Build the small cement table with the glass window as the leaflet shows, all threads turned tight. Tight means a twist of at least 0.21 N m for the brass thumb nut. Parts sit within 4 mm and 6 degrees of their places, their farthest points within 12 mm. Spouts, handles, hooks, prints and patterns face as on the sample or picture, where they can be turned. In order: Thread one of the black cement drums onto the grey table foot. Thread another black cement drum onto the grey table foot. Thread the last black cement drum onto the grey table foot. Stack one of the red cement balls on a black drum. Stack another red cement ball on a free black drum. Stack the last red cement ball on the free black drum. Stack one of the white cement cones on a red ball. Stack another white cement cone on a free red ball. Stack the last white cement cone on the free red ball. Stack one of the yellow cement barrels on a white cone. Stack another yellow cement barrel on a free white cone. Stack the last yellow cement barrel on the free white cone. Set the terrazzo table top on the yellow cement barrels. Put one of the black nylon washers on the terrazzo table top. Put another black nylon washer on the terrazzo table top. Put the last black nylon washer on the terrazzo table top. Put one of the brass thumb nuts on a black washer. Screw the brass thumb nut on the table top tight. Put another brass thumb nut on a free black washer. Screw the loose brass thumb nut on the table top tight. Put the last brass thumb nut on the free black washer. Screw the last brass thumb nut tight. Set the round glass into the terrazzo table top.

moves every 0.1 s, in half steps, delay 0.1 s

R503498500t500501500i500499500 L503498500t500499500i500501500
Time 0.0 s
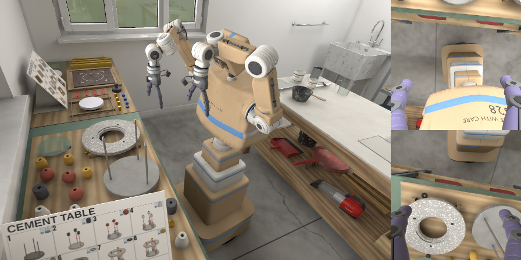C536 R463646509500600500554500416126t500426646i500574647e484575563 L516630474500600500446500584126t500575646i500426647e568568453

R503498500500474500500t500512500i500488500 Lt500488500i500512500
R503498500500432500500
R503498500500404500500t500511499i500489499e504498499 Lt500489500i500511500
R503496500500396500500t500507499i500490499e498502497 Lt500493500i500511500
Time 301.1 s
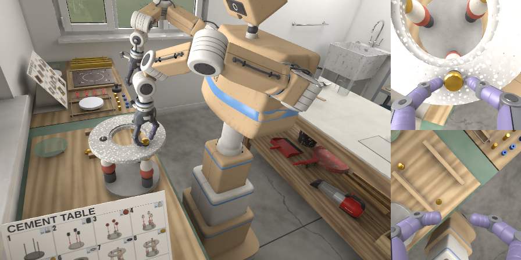C536 R434633524480598507535500594037t500473630i500527630e467549565 L467642423498600505563498577038t500527646i500472646e516547395

hold
Li500501500
L504500499500492500500
L504500499502456499500
L503498498502416496500
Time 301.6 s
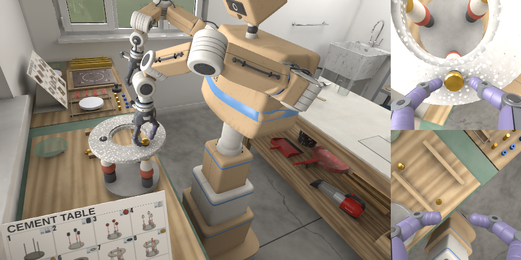C536 R434633524480598507535500594037t500473630i500527630e467549565 L467642422498600505553497585039t500528646i500473646e515548395

L503496498504396495500
L504498499504394495500
L504498499502396496500
L504498499501392494500
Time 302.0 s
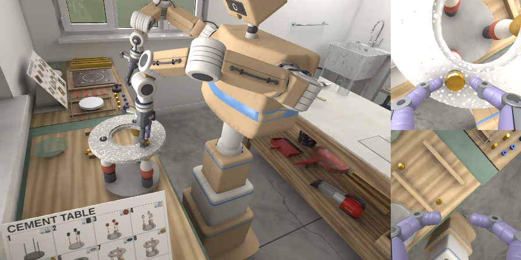C536 R434633524480598507535500594037t500473630i500527630e467549565 L467642422498600505490494599039t500528646i500473646e514553392

L504498499501392494500
L504498499504392495500
L504498499504392495500e497514502
L506498498501394494500
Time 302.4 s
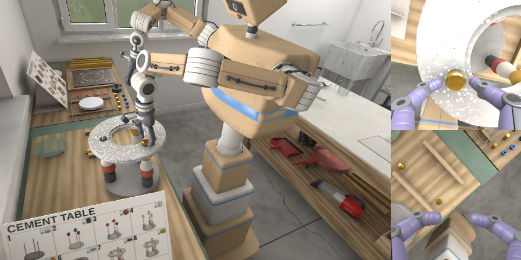C536 R434634524480598507535500594037t500473630i500527630e468549565 L467642422498600505422495563039t500528646i500473646e513557391

L504496499501394494500e499502508
L504498499502394496500e499500506
L504498499502394496500e499500506
L506498498504392495500e498506507
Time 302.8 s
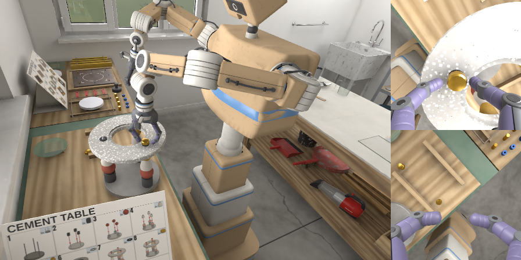C536 R434633524480598507535500594037t500473630i500527630e467549565 L467643423497600504401498490039t500528646i500473646e513557391

L504496499504392495500e499502506
L503498498504392495500e499500508
L504498499504394495500e499500508
L504496499502394496500e499500506
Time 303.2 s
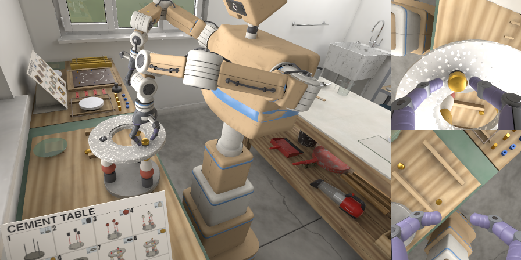C536 R434633524480598507535500594037t500473630i500527630e468549565 L467643422498600505436502423039t500528646i500473646e513557391

L504496499502392496500e499500506
L504498499504392495500e499500506
L506498498504392495500
L503496498504392495500e498508507
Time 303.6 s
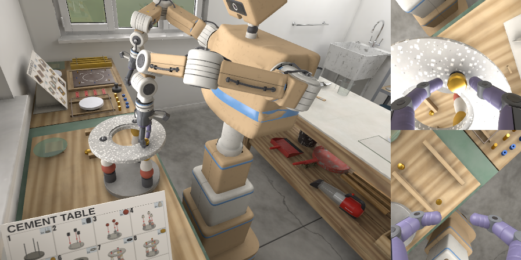C536 R434633524480598507535500594037t500473630i500527630e467549565 L467642423497600505510505401039t500528646i500473646e513557391

L505498496502394493500e499502508
L504498499504394495500e499500508
L504498499502394496500e499500506
L506498498502392496500e499500506
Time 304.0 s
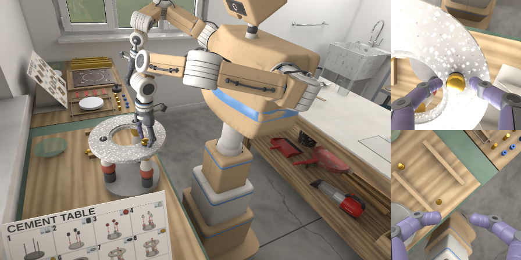C536 R434634524480598507535500594037t500473630i500527630e468549565 L467642423498600505576505435039t500528646i500473646e513557391

L506496498504392495500e498504507
L504496499504400495500
L504498499502436496500
hold
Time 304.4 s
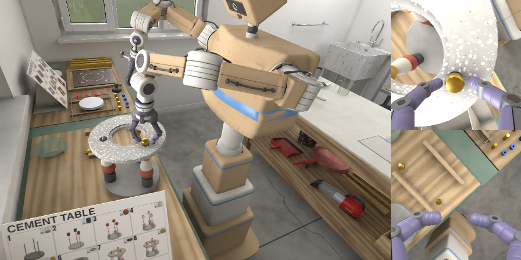C536 R434633524480598507535500594037t500473630i500527630e467549565 L467642422498600505600502506039t500528646i500473646e513559391

hold
hold
Lt500496500i500504500
hold
Lt500496500i500504500
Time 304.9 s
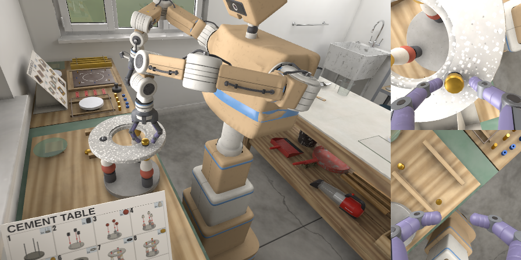C536 R434633524480598507535500594037t500473630i500527630e467549565 L467642423498600505600501508035t500526646i500474646e513559391

Lt500496500i500504500
Lt500496500i500499500
Lt500498500i500505499
Lt500491497i500516495
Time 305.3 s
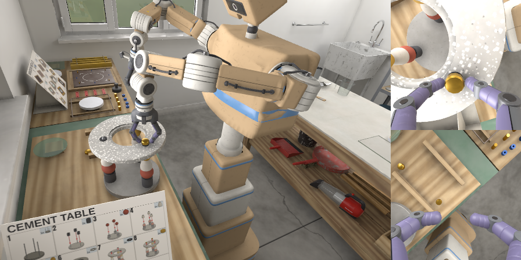C536 R434633524480598507535500594037t500473630i500527630e467549565 L467642423498600505600501508028t500521646i500476646e513559391

Lt500484493i500527489
Lt500487495i500523491
Lt500487495i500524491
L506496498500524503500i500524490e500490507
L506496498498568504500t500486494i500526489
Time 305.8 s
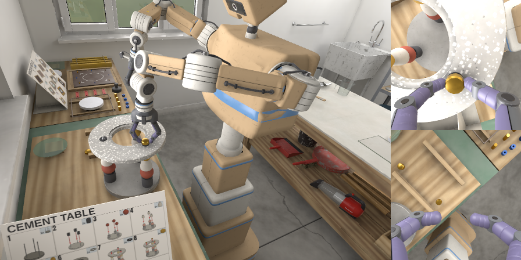C536 R434633524480598507535500594037t500473630i500527630e468549565 L467643423498600505600503494024t500519645i500479646e513558391

L506496498498600507500i500525490
L506496498498612507500
L504496499496614505500i500524490e505474516
L503496500496616505500
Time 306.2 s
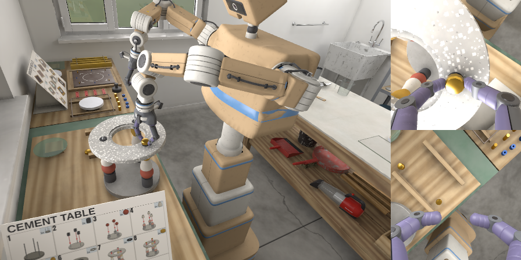C536 R434633524480598507535500594037t500473630i500527630e467549565 L467643422498600504572505430024t500519645i500479646e514553393

L503496500499614506500
L504496499499614506500
L504496499498614507500t500486495i500521491e500496507
L504496502498614507500e498504504
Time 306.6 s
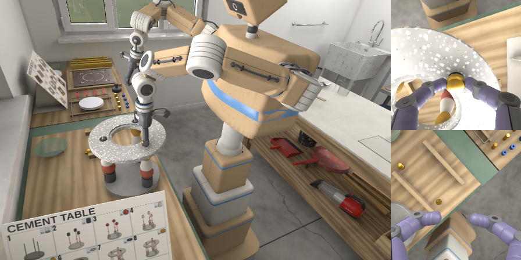C536 R434634524480598507535500594037t500473630i500527630e468549565 L467643422498600504497504400024t500520645i500480646e515549394

L504496502499614506500e498504504
L504496502499616506500t500485494e498504504
L504496502498614507500t500486494i500520492e499502506
L505496504498614507500i500519492e499502506
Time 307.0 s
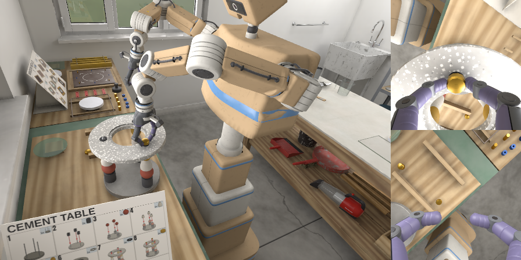C536 R434634524480598507535500594037t500473630i500527630e468549565 L467643422498600505424501435024t500521645i500481645e515549394

L505496504498614507500t500485494e498506504
L505496504498614504500e498506504
L505496504498614504500t500483493i500519492e498506504
L505496504499616506500
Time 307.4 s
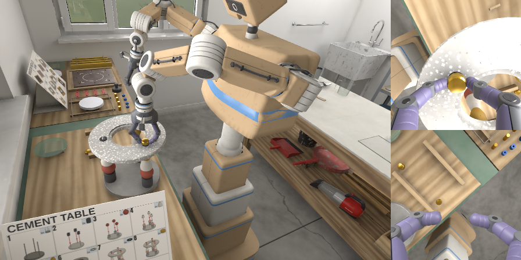C536 R434633524480598507535500594037t500473630i500527630e468549565 L467643422498600504401498512024t500522645i500481645e515549394

L506494505499614506500e500502503
L508494504498616507500e497508500
L508496504499616506500t500482493i500521492e498506501
L508496504499614506500e500502503
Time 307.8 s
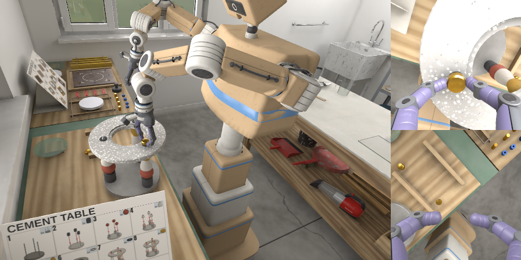C536 R434634524480598507535500594037t500473630i500527630e468549565 L466643422498600504452495587024t500521645i500481645e515549394

L508494504499616506500e500502503
L510494503499614506500e498504501
L510496503499616506500t500484493i500521491e498504501
L510496500499614506500t500485494i500521491e499498506
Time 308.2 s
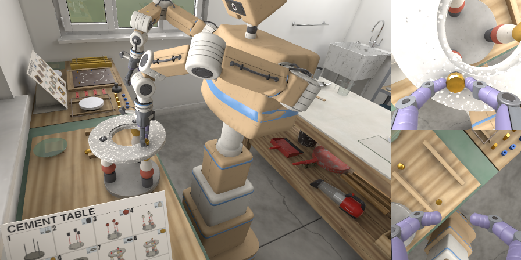C536 R434634524480598507535500594037t500473630i500527630e468549565 L466643422497600504522496597024t500520645i500479646e515549394

L510496500498590504500e500498507
L509496498498546501500t500487495i500521492
hold
hold
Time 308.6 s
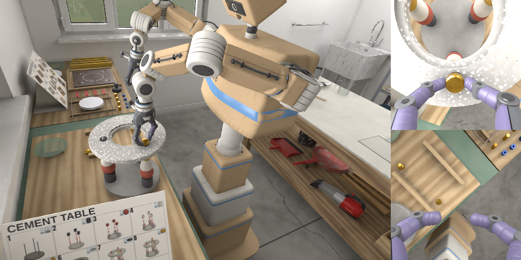C536 R434634524480598507535500594037t500473630i500527630e468549565 L467643423497600504560498580024t500519645i500479646e515548395

hold
Lt500493498i500511497
L509496498t500499500i500501500
Lt500502500i500498500
Lt500504500i500496500
Lt500504500
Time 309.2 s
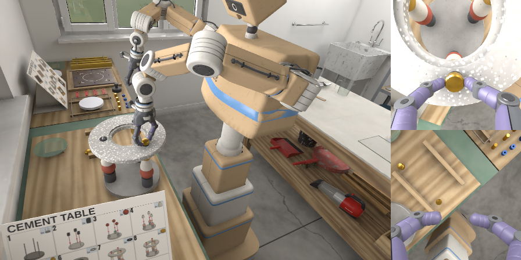C536 R434633524480598507535500594037t500473630i500527630e468549565 L467642422498600504560498580029t500521645i500476647e515548395

Lt500503500
Lt500502500
Lt500503500i500499500
hold
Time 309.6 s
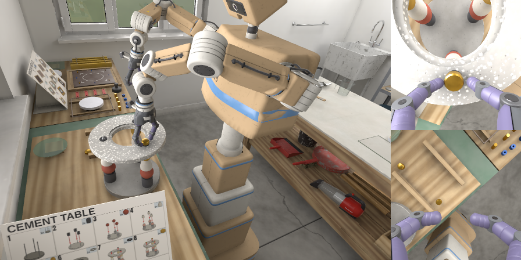C536 R434634524480598507535500594037t500473630i500527630e468549565 L467642422498600504559498580036t500526645i500474646e515548395

Li500499500
L504498499502476499500t500501500
L504498499503436498500
L503498498502404496500
L503498498502394496500
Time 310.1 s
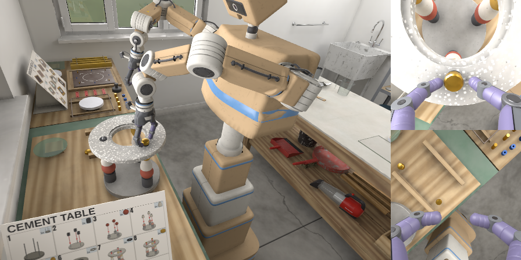C536 R434633524480598507535500594037t500473630i500527630e467549565 L467643423498600505534496594038t500527645i500473646e515550393

L504498499502392496500
L506498498504394495500
L504498499502394493500
L504496499501394494500
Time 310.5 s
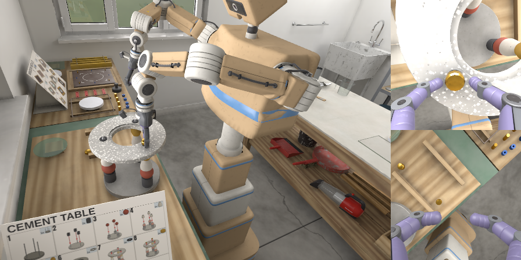C536 R434633524480598507535500594037t500473630i500527630e468549565 L467643422497600505457494590038t500527645i500473646e514555392

L504498499502396496500e496512505
L506498498502394496500
L504496499504394495500e498504507
L504498499504392495500e499500508
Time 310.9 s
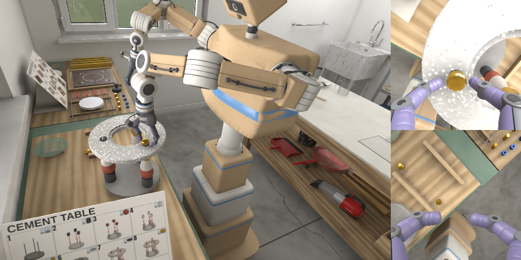C536 R434633524480598507535500594037t500473630i500527630e467549565 L467642422498600505403496525038t500527645i500473646e513557391

L504498499502394496500
L504498499501394494500e499504508
L505496496502392493500e499500508
L504496499504394495500e499500506
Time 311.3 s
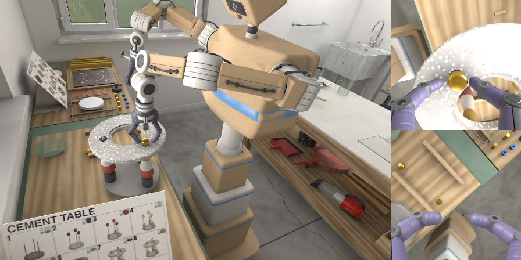C536 R434633524480598507535500594037t500473630i500527630e467549565 L467643423498600504409500459038t500527645i500473646e513557392

L504498499504394495500e500502503
L504498499502394496500e499502506
L506498498502392496500e499500506
L506498498504394495500e499500506
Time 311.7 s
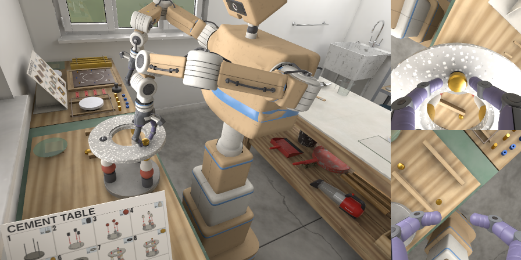C536 R434633524480598507535500594037t500473630i500527630e467549565 L467642423497600504464503407038t500527645i500473646e513557391

L503498498504394495500
L503496498504394495500e498506507
L504498499504392495500e499498508
L504498499502392496500e499498508
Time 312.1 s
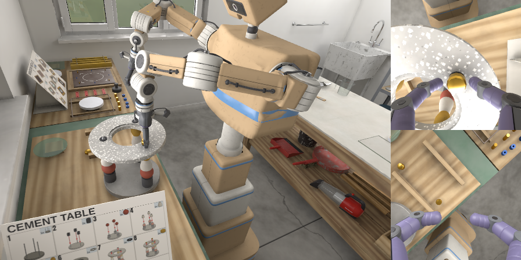C536 R434633524480598507535500594037t500473630i500527630e468549565 L467642422498600505540505409038t500527645i500473646e513557391

L506498498502396496500e498504507
L506496498504394495500e499500506
L504498499504394495500e499502506
L504498499504394495500
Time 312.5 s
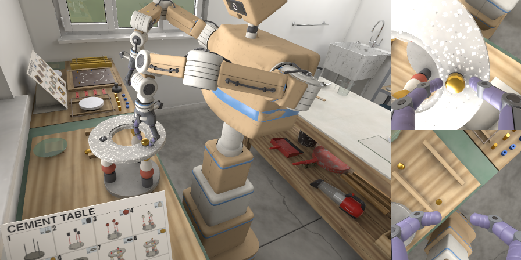C536 R434634524480598507535500594037t500473630i500527630e467549565 L467643422498600505593504463038t500527645i500473646e513557391

L504498499502416496500e498508507
L506498498500460497500
L504496499500490500500
hold
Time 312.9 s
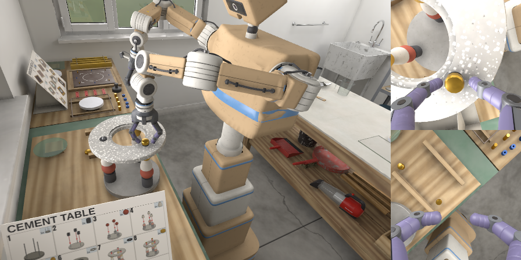C536 R434633524480598507535500594037t500473630i500527630e467549565 L467643422498600505600502509038t500527645i500473646e513558391

hold
Lt500496500i500505500
hold
hold
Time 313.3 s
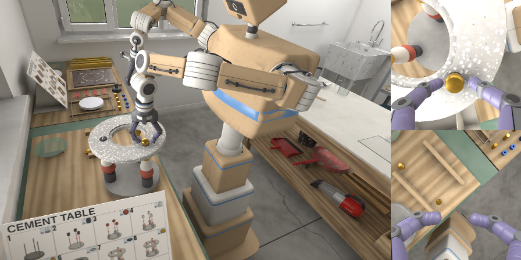C536 R434633524480598507535500594037t500473630i500527630e467549565 L467643423498600505600502509032t500525645i500476647e513558391

Lt500496501i500501500
Li500499500
Lt500501500i500502499
Lt500496498i500510497
Lt500488495i500521493
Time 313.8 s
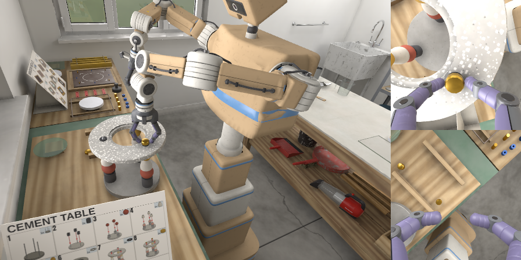C536 R434633524480598507535500594037t500473630i500527630e468549565 L467643423498600505600502509030t500522646i500476646e513558391

Lt500481493i500530488
L506498498t500481492i500532486
Lt500482493i500530487
Lt500484493i500528488
L506498498498522501500t500485494i500526489
